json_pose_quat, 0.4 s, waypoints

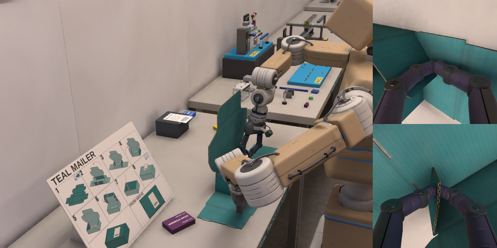R 412 -92 857, 16 11 -98, 56 81 18, 0, tips 0 -5 144, 0 8 146. L 336 172 823, 9 -60 -79, 0 80 -61, 0, tips 0 5 143, 0 -5 145. Base. Camera -67 1374 1662, 41 -82 -40, -90 -44 -3
{"right": {"position": [0.412, -0.092, 0.857], "rotation": [0.059, 0.298, 0.950, 0.075], "gripper": 0.000, "thumb": [0.000, -0.005, 0.144], "index": [0.000, 0.008, 0.146]}, "left": {"position": [0.336, 0.172, 0.823], "rotation": [0.040, -0.016, 0.947, -0.320], "gripper": 0.000, "thumb": [0.000, 0.005, 0.143], "index": [0.000, -0.005, 0.145]}, "base": [0.000, 0.000, 0.000]}

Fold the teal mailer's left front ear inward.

{"right": {"position": [0.411, -0.093, 0.849], "rotation": [0.055, 0.299, 0.950, 0.072], "thumb": [0.000, 0.017, 0.131], "index": [0.000, -0.027, 0.123]}, "left": {"position": [0.348, 0.098, 0.823], "rotation": [0.007, -0.006, 0.940, -0.342], "thumb": [0.000, 0.010, 0.144], "index": [0.000, -0.006, 0.145]}}
